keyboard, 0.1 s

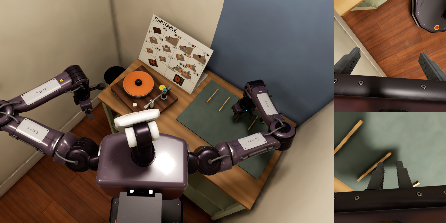R 471 1225 635, 0 100 0, -96 -1 -26, 23. L -322 1105 595, 0 100 0, 32 0 -95, 110. Base. Camera 1293, 5 88 47, 100 -6 0

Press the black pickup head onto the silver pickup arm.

R> d23 f1 w1
